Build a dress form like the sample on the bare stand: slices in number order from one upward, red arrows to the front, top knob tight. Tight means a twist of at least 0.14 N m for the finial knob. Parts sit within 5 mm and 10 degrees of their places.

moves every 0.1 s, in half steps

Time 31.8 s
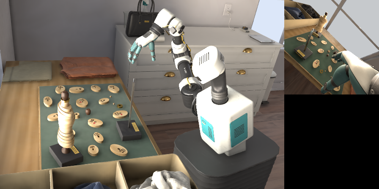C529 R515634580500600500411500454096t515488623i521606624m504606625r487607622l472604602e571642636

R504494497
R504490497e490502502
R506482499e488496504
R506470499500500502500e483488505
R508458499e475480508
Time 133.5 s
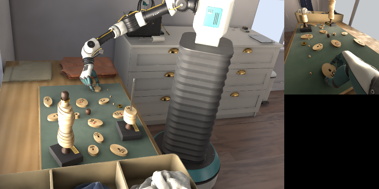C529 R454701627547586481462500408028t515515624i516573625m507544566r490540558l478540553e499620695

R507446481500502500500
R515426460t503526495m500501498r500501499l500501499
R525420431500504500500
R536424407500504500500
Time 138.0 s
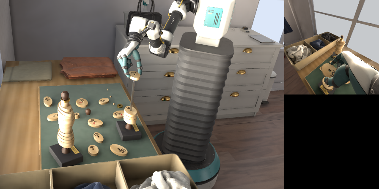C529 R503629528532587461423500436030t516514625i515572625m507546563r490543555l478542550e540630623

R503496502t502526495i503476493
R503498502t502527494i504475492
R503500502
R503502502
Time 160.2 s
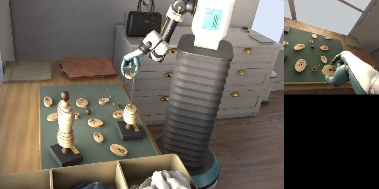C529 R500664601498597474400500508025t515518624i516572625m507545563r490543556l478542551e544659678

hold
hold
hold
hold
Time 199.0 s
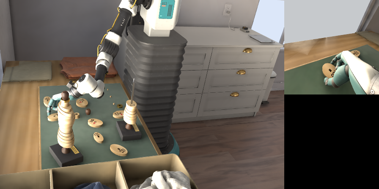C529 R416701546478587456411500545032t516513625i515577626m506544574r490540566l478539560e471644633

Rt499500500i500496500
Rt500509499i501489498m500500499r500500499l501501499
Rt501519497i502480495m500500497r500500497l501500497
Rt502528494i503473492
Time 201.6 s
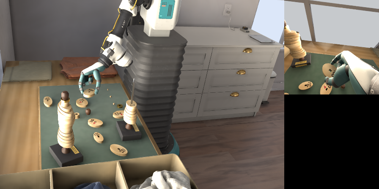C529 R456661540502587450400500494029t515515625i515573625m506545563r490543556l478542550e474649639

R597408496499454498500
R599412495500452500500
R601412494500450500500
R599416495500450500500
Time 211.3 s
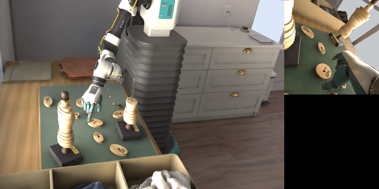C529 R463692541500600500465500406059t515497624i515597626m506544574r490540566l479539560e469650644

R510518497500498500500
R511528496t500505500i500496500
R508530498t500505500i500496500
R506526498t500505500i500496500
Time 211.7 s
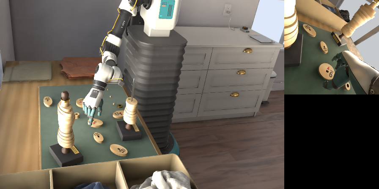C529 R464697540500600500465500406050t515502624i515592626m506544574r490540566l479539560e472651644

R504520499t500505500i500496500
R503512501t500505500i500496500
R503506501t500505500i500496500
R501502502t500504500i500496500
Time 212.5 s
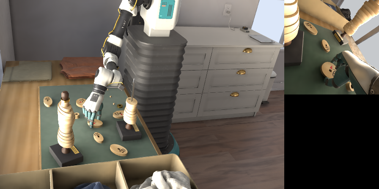C529 R464701539500600500465500406036t515512624i515584626m506544574r490540566l479539560e474651643

Rt500503500i500495500
Rt500503500
Rt500504500i500495500
Rt500505500i500494500r500500499
Rt501511499i501488499m500500497r500500497l501501498
Rt501516497i501482497
Rt501516497m500500497r500500497l501500497
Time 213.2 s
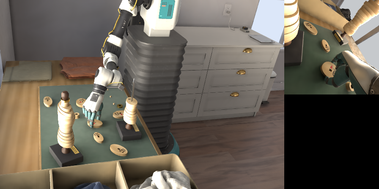C529 R464701539500600500465500406031t515516624i515580626m506544572r490540564l479540558e473651643

Rt501518497i502481497m500500497r500500497l500500497
Rm500500497r500500497
Rm500500497r500500497l500500498
Rm500500497r500500497l500501498
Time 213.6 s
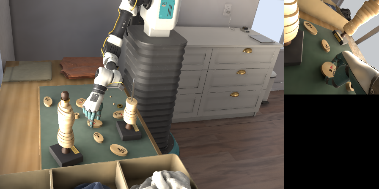C529 R464701539500600500465500406031t515516624i515579625m506544568r490540560l479540555e473651643

hold
R503488503500498500500m500500497r500501498l500501498
R504476505500496500500
R502464508500484500500m500500497r500501498l500501498
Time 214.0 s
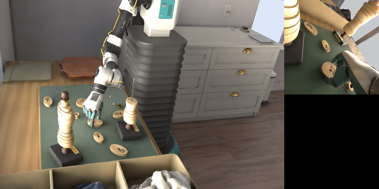C529 R465700540500600500466500406031t515516624i516579625m506544565r490540558l478541553e473651644

R504460513500468500500
R507458521500452500500
R512460530500442500500m500501499r499501499
R514464537500438500500
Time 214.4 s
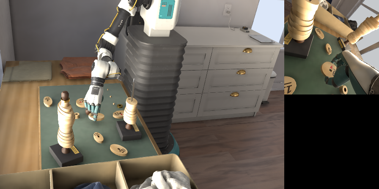C529 R466693543500600500494500400031t515516624i516579625m506544563r490541556l478541551e463648648

R514472544500438500500
R514478550499436498500r500502499
R513486553499436498500
R511492553499436498500
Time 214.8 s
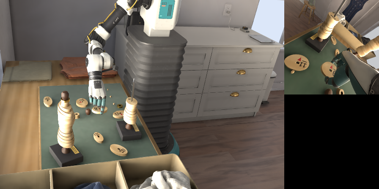C529 R469689551500600500531500405031t515516624i516579625m506545563r490543556l478542551e448640654

R509498554502438499500
R507502554502438499500
R508506556502436499500
R506508557499436498500
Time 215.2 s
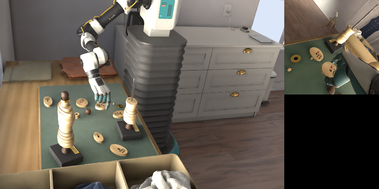C529 R471689562499600500571500430031t515516624i516579625m506545563r490543555l478542551e438631656

R504508558499436498500
R500508557499438498500
R498508558502438499500
R496508558502436499500
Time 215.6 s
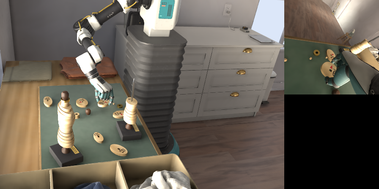C529 R471692573500600499594500466031t515516624i516579625m506545563r490543555l478542551e434626656

R496506558502436499500
R490506558500436500500
R486504559500438500500
R481506559500438500500
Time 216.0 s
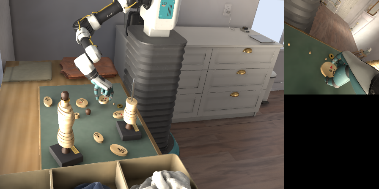C529 R470693583500600499600500503031t515516624i516579625m506545563r490543555l478542551e433625655

R480508555501438502500
R485516545503448501500
R490526533502466499500
R494526521500484500500
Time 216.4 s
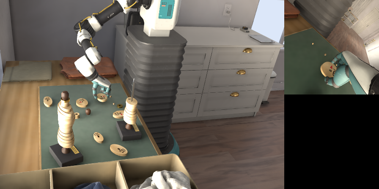C529 R467697594501600500591499542031t515516624i516579625m506545563r490543555l478542551e436628656

R499514509
R501502502501498502500
hold
hold
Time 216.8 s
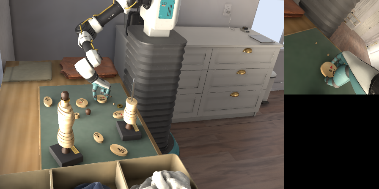C529 R466699595500600500590500544031t515516624i516579625m506545563r490543555l478542551e437630656

hold
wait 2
R501496497
hold
hold
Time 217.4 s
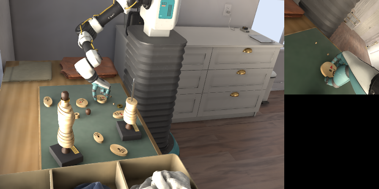C529 R466699595500600500590500544031t515516624i516579625m506545563r490543555l478542551e437630656

hold
R503498501
R501502502
R501506504
R501506504t502518497i501482497
R503504501
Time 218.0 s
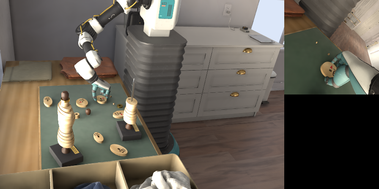C529 R466700595500600500590500544031t515516624i515579625m506545563r490543555l478542551e438631656

R503504501
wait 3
Rt501509499i501491499
Rt500499500i500499500
Rt500498500i500502500
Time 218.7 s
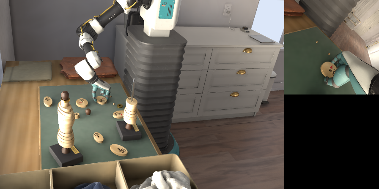C529 R466701595500600500590500544033t516515624i515580625m506545563r490543555l478542551e438632656

Rt500496500i500504500
Rt500489500i500510500m500499503r500499502l500499502
R502496499500502500500t499481500i500518500m500499506r500498506l500499504
R509488489500514500500t499485500i500513500m500500507r500499504l500499503
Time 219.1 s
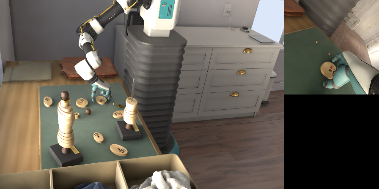C529 R466701595500600500590500544048t515504625i515591626m506544565r490542558l478541553e438632656

R514482479500530500500t500492500m500500506r500497504l501499505
R516480478503546501500i500499500m500500506r500499505
R513484483503558501500l501499504
R512486486504566501500
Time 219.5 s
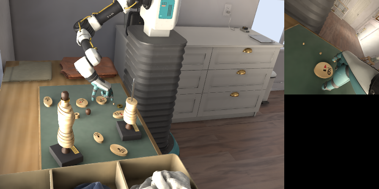C529 R469698591500600502599500512059t515496625i515597626m506544573r490540564l479539558e434627657

R513486487504566501500m500500501r500500502
R515488487504566499500l500500501
R515488487504566499500
R515490487504564499500
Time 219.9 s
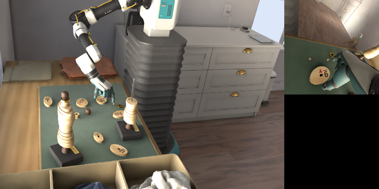C529 R471697588501600505596500473059t515496625i515596626m506544574r490540566l479539560e427617661

R515492489504560499500
R518494490503554497500
R516494493503550497500
R517494494503548497500
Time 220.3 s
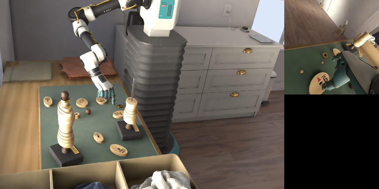C529 R474695586506600506577500436059t515496625i515596626m506544574r490540566l479539560e425614664

R518498496503546497500
R518500496503546497500
R518500498505548496500
R519500500504550494500
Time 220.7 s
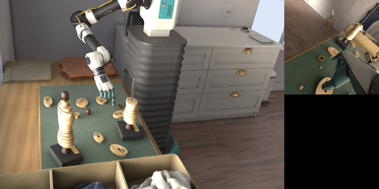C529 R477696585510599506557500418059t515496625i515596626m506544574r490540566l479539560e427620670

R518502503503554495500
R516502510503556495500
R511500515502556493500
R502498518501556491500
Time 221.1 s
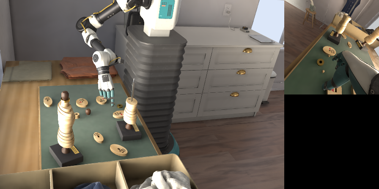C529 R480696587517599503519500402059t515496625i515596626m506544574r490540566l479539560e434630680

R492496520501556491500
R486494521501558489500
R484494522501558489500
R482494523498562488500
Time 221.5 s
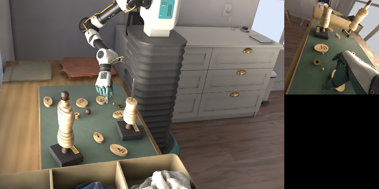C529 R477695591524597495480500402059t515496625i515596626m506544574r490540566l479539560e437632689

R482492521496564487500
R480490521493564485500
R478490522493564485500
R477490520491564484500
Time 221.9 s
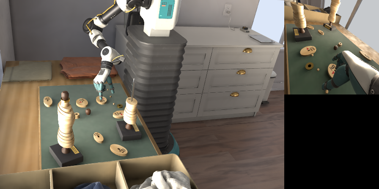C529 R473694595528594479441500419059t515496625i515596626m506544574r490540566l479539560e441635697

R476488518489564485500
R476486516485562486500
R475486514484558489500
R475496512486542490500
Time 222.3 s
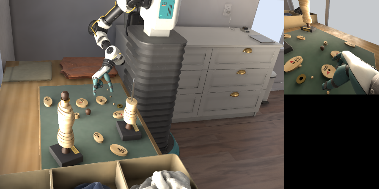C529 R468691598524588459414500450059t515496625i515596626m506544574r490540566l479539560e448639704

R476504510492524494500
R485506505497510497500
hold
hold
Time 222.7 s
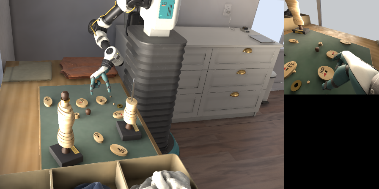C529 R465692599522586455410500456059t515496625i515596626m506544574r490540566l479539560e448638706

R504498499501500502500
hold
hold
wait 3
R504500499
